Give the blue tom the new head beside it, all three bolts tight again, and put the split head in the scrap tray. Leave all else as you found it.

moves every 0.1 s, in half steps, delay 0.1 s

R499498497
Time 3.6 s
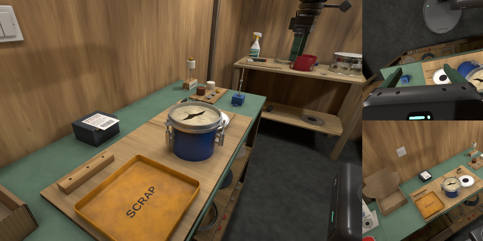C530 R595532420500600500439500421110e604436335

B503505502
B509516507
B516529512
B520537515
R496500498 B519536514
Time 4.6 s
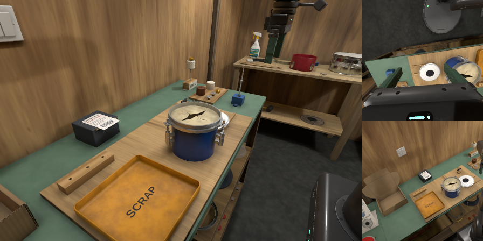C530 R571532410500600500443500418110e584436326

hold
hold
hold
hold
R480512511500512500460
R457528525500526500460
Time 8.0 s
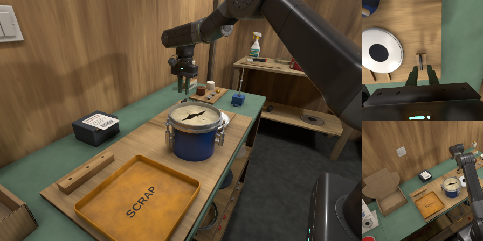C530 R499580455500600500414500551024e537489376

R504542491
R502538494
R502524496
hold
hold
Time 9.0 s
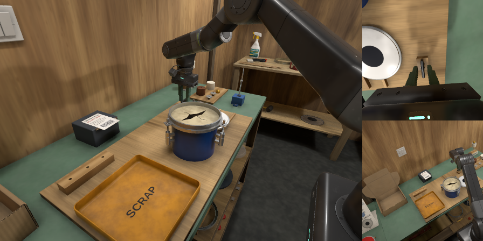C530 R500590454500600501414500551019e536492377

hold
hold
hold
R499470497
R501440494
R505424469
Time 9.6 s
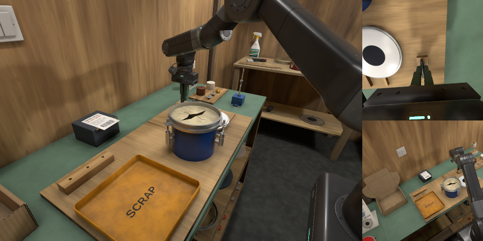C530 R500584454500600501414500551007e537489376

R509422445
R511422424
R512426412
R513428410498500499500
R513430410
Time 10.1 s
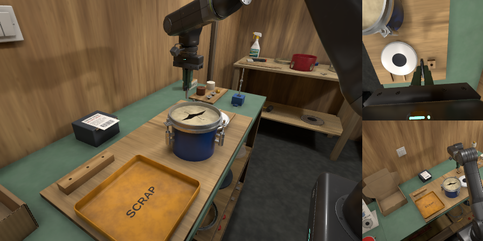C530 R503563434500600501414500551007e544465359

R514432408
R514436408
R514456412
R512480422
R508506447
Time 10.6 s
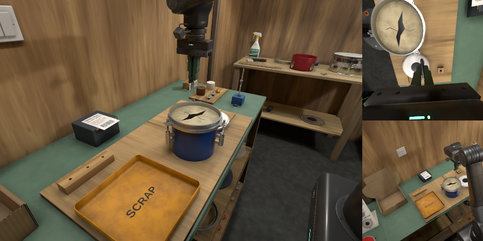C530 R507550410500600501414500551007e552450341

R505520474
R502516490
hold
hold
hold
R503504499
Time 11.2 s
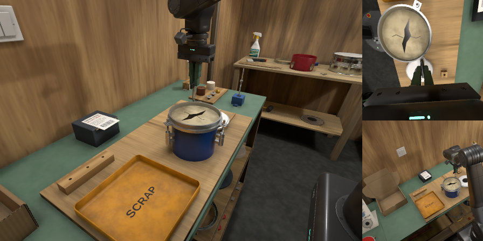C530 R507553407500600500414500551007e552449339

R503510499
R503512499
R503512499
hold
hold
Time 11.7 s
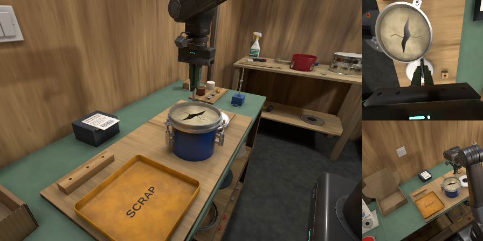C530 R508556407500600500414500551007e552450340

R501498498
hold
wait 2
R501498498500452500500
R501498498500406500500
R501498498500392500500
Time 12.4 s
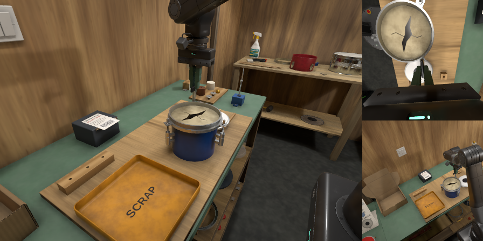C530 R508556407500600500404500528007e552450340

R501498498500390500500
R502498496498390499500
R502498496498390499500
R502498496498390499500
R502498496500390500500
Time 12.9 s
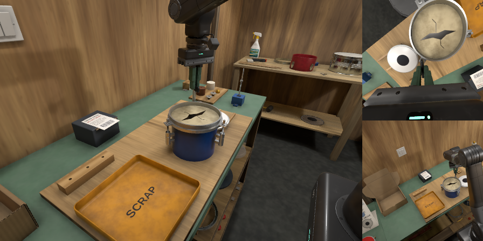C530 R507556407500600500421500439007e552450340

R502498496500390500500
R502498496501390498500
R502498496499390497500
R503498497499390497500
R503498497500392500500
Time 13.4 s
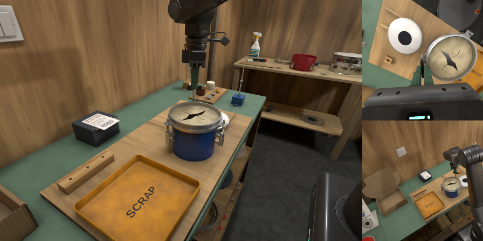C530 R507556406500600500525500403007e552450340

R503498497500392500500
R503498497501390498500
R503498499501390498500
R503498499500390500500
R503498499500390500500
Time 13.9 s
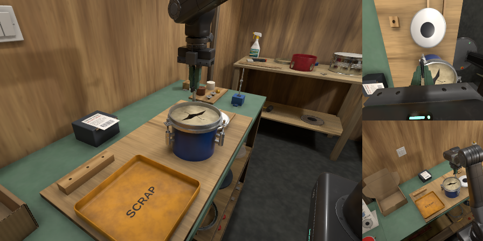C530 R507556406500600500597500474007e552450340

R503498499500390500500
R503498499500398500500
R503492499500438500500
R501486498502486501500
R501486498502536501500
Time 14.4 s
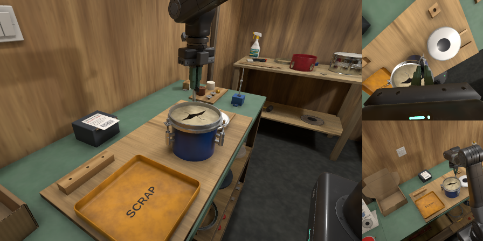C530 R508555406500600500586500551007e552449340

R501492498500574500500
R501496498500596500500
R501498498500608500500
R501498498500612500500
R500500500500612500500
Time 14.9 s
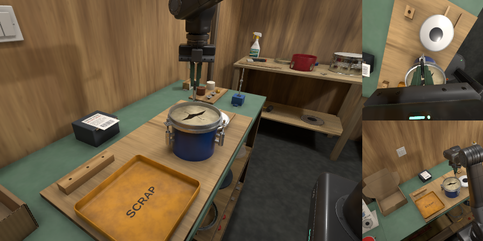C530 R508554406500600500599500484007e553449339

R500500500500612500500
R501498498500612500500
R501498498500612500500
R501498498500612500500
R501498498500614500500
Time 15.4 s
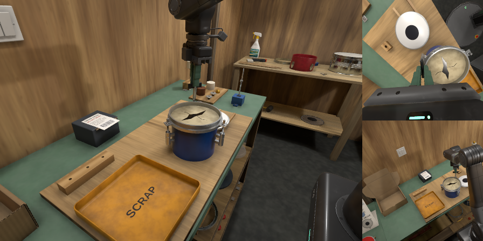C530 R507554406500600500522500402007e552449340

R501498498500614500500
R501498498500612500500
R503498499500612500500
R503500499500612500500
R503500499500612500500
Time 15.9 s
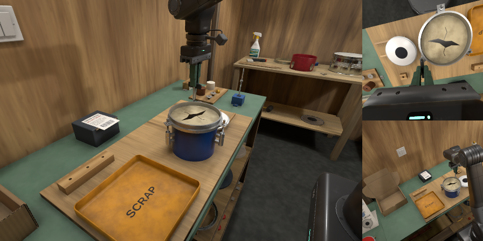C530 R508554407500600500424500435007e552449340

R501498498500614500500
R501498498500614500500
R503498499500612500500
R503498499502612501500
R501498498502612501500
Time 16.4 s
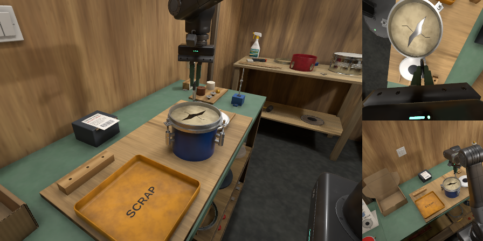C530 R508554407500600500404500527007e552449340

R502498496500608500500
R502500496500588500500
R501504498500562500500
R501508498502534501500
R503510499
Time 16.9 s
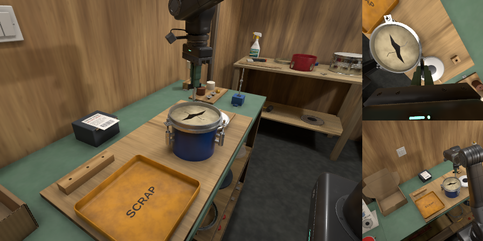C530 R508555407500600500463500593007e552450340

hold
R501500498
hold
hold
R501498498500450500500
R501498498498402499500
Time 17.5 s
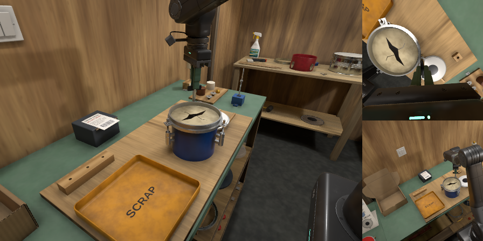C530 R508556407500600501460499592007e552450340

R500498500498388499500
R501498498500386500500
R501498498499384502500
R501498498500384500500
R499498497500384500500
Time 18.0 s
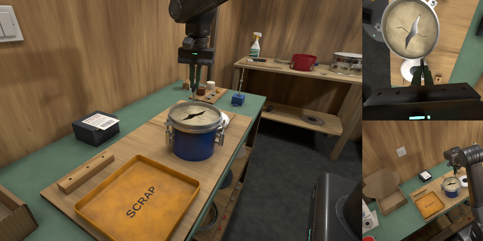C530 R508556407500600500400500506007e552450340

R500498496500384500500
R502498496500384500500
R502498496500384500500
R502498496499384497500
R502498496499384497500
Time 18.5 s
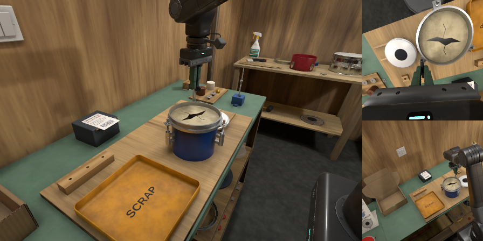C530 R507556407499600500441500419007e552450340

R502498496500384500500
R503498497500386500500
R503498497500386500500
R503498499501384498500
R501498498501384498500
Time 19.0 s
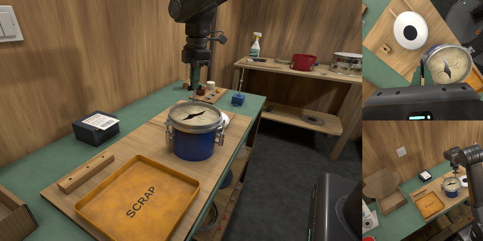C530 R507556406499600500556500417007e552450340

R503498499500384500500
R503498499500384500500
R503498499502384501500
R503498499502384501500
R503498499500392500500
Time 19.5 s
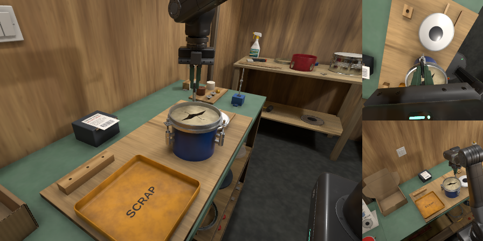C530 R508556406500600500599500514007e552450340

R501492498500434500500
R501486498500484500500
R501486498502536501500
R501492498502574501500
R501498498500596500500
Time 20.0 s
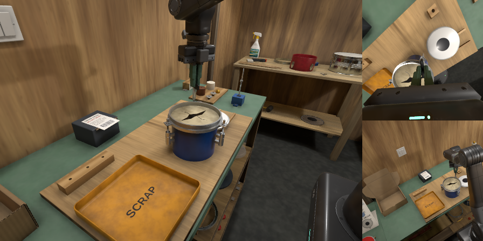C530 R508554406500600500594500533007e553449339

R501498498500608500500
R501498498500612500500
R499498497500612500500
R500500500500612500500
R500500500500612500500
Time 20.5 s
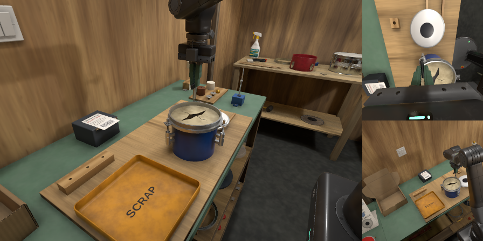C530 R507554406500600500583500444007e553449339

R501498498500612500500
R501498498500612500500
R501498498500614500500
R503498499500614500500
R503498499500612500500
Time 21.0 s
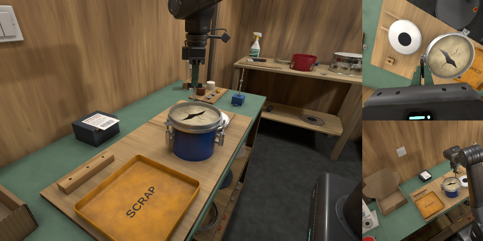C530 R507554406500600500478500402007e552449340

R503498499500612500500
R501498498500612500500
R501498498500612500500
R501498498500614500500
R503498499500614500500
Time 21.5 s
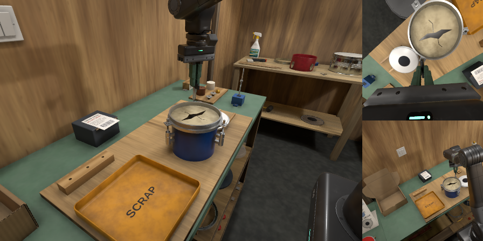C530 R507554407500600500404500474007e552449340

R503498499500612500500
R503498499502612501500
R501500498502612501500
R502500496500608500500
R502500496500588500500
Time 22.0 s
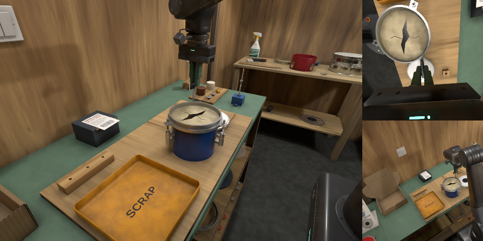C530 R508554407500600500431500573007e552449340

R501502498500562500500
R501506498500534500500
R503510499
R503506499
R501502498
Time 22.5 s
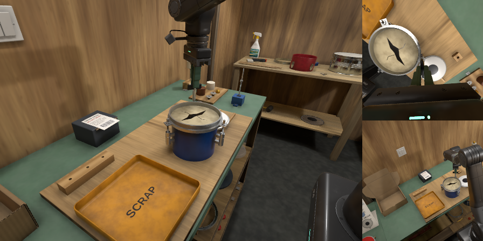C530 R508556407500600500465500594007e552450340

hold
hold
R501498498500452500500
R501498498500402500500
R499498497499386502500
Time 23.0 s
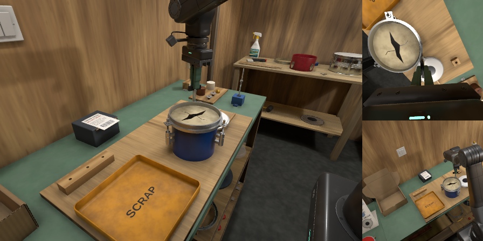C530 R508556407501600500433500575007e552450340

R499498497499384502500
R499498497500384500500
R499498497500384500500
R501498498499384502500
R502498496499386502500
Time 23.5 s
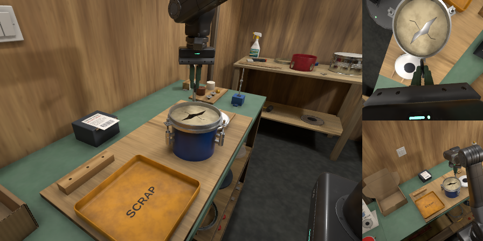C530 R507556407500600500404500473007e552450340

R500498496500386500500
R500498496501384498500
R502498496500384500500
R502498496500384500500
R502498496500384500500
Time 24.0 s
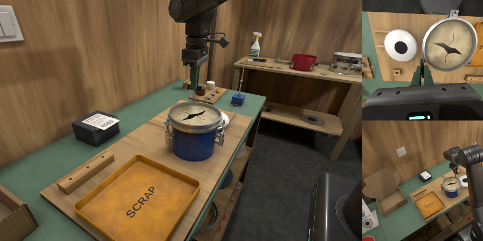C530 R507556407499600500470500404007e552450340

R502498496501384498500
R501498498501384498500
R501498498500384500500
R503498499500384500500
R503498499502384501500
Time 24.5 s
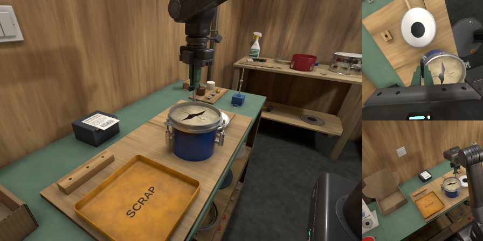C530 R507556406500600500573500432007e552450340

R503498499502384501500
R503498499502384501500
R501498498500386500500
R501496498501394498500
R501492498502434501500
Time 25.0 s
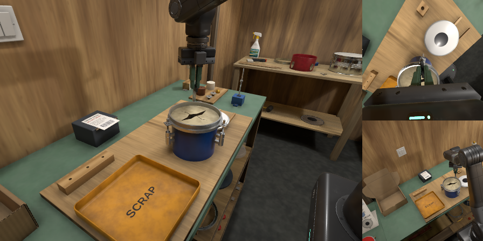C530 R508556406500600500594500534007e552450340

R501486498501484503500
R501486498499534502500
R501492498500574500500
R500496500500598500500
R501498498500608500500
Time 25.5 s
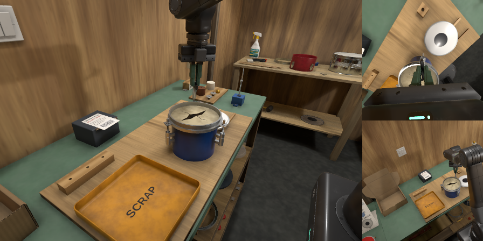C530 R507554406500600500600500504007e553449339

R501500498500610500500
R501498498500612500500
R501498498500612500500
R501498498500612500500
R501498498500612500500
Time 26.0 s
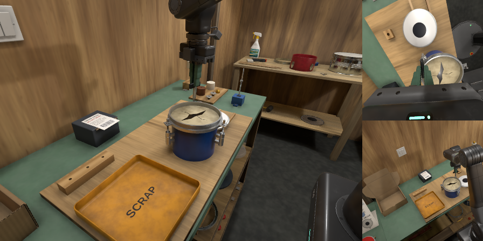C530 R507554406500600500552500414007e553449339

R500498500500612500500
R500498500500614500500
R501500498500614500500
R503500499500612500500
R503498499500612500500
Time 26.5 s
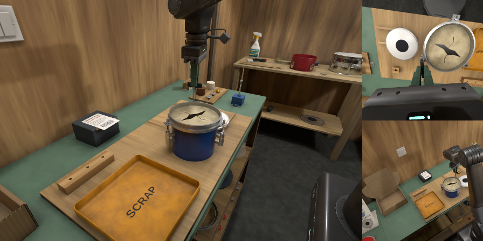C530 R507554407500600500448500414007e552449340

R503498499499612502500
R501498498499612502500
R501498498500614500500
R501498498500614500500
R503498499500612500500
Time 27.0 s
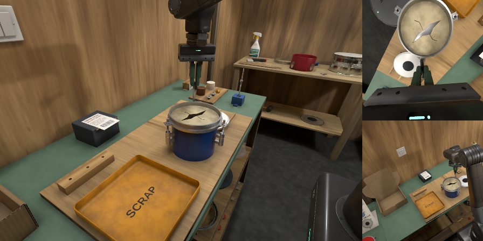C530 R507554407500600500400500506007e552449340

R503498497500612500500
R502498496500612500500
R502498496500608500500
R503500499502588501500
R503504499502562501500
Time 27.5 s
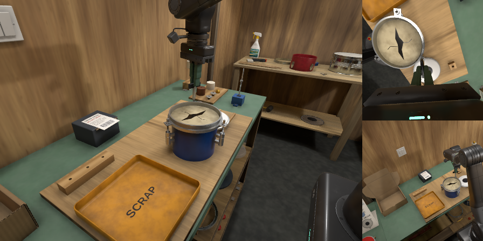C530 R508554407500600500451500587007e553449340

R501508498500534500500
R501510498
R501506498
hold
hold
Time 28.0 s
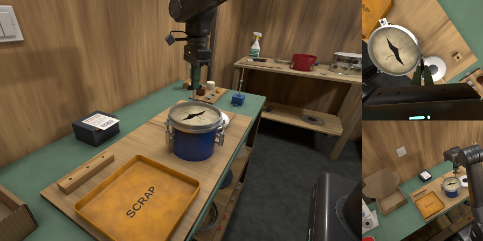C530 R508556407500600500465500594007e552450340

R501498498500452500500
R501498498500402500500
R499498497499386502500
R499498497499384502500
R499498497500384500500
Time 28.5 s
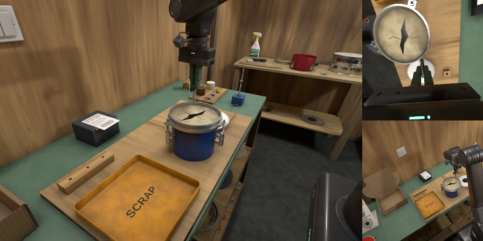C530 R508556407500600500408500539007e552450340

R499498497500384500500
R499498497500384500500
R502498496500384500500
R502498496500384500500
R502498496498386499500
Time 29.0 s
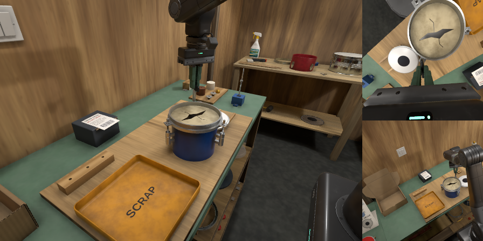C530 R507556407499600501425500434007e552450340

R502498496498386499500
R502498496500384500500
R502498496500384500500
R502498496501384498500
R502498496501384498500
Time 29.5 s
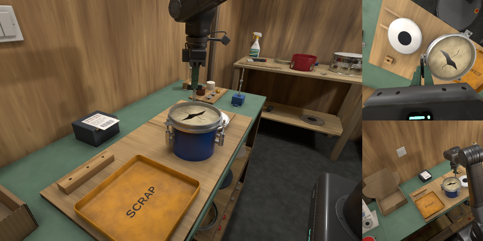C530 R507556406500600500526500403007e552450340

R502498496500384500500
R503498499500384500500
R503498499500384500500
R503498499500384500500
R503498499502384501500
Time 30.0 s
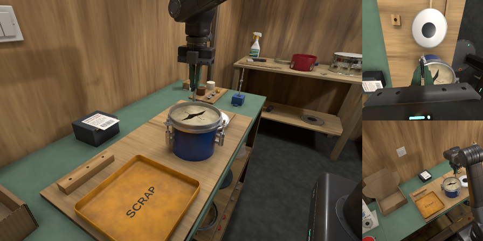C530 R508556406500600499598500481007e552450340

R501498498502386501500
R501498498502394501500
R501492498500434500500
R501486498500484500500
R501486498502534501500
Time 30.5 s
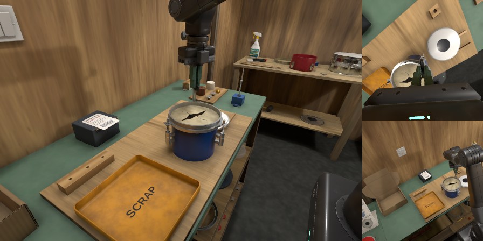C530 R508555406500600500586500551007e552449340

R501492498502574501500
R501496498500598500500
R500498500500608500500
R501500498500610500500
R501498498500612500500
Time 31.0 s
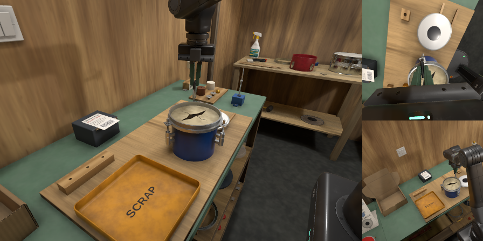C530 R507554406500600500593500463007e553449339

R501498498500612500500
R501498498500612500500
R501498498500612500500
R500498500500614500500
R500500500500614500500
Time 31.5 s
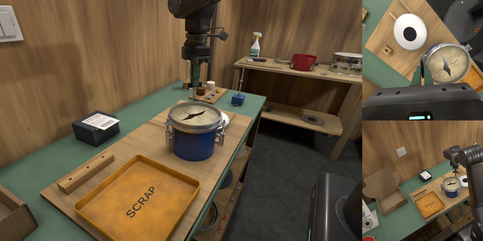C530 R507554407500600500510500401007e552449340

R501500498500612500500
R503498499500612500500
R503498499500612500500
R501498498502612501500
R501498498502614501500
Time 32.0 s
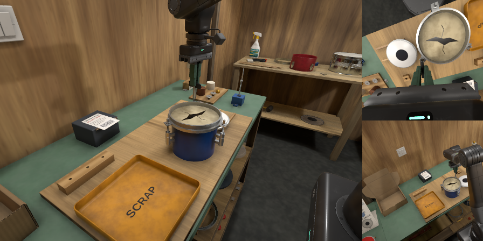C530 R507554407500600500424500436007e552449340

R503498499499614502500
R503498499499612502500
R503498499500612500500
R502498496500612500500
R502498496500612500500
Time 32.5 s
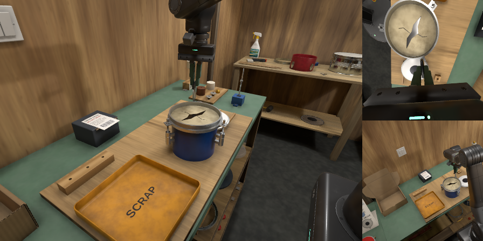C530 R508554407500600500412500547007e553449340

R501498498500610500500
R501500498500588500500
R503504499500562500500
R503508499500532500500
R501510498502510501500
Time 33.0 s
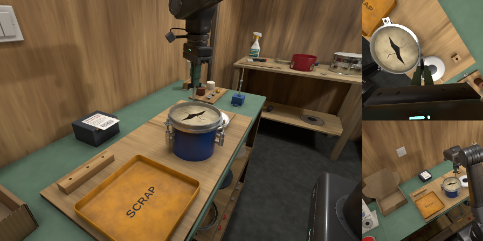C530 R508555407500600500464500593007e552449340

R502506496
R502500496500500500500
R501498498
hold
R501498498500492500500
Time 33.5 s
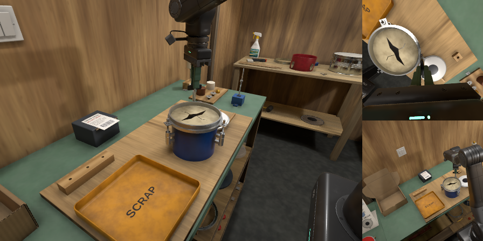C530 R508556407500600500465500594007e552450340

R501498498500450500500
R501498498500406500500
R499498497499388502500
R499498497499386502500
R499498497500386500500
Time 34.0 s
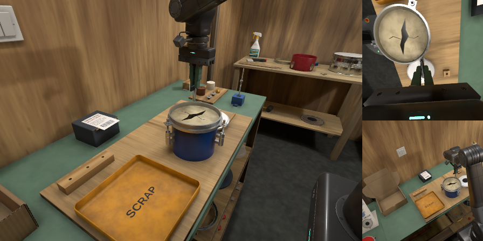C530 R508556407500600500408500539007e552450340

R499498497500384500500
R499498497500384500500
R499498497500384500500
R502498496500384500500
R502498496500384500500
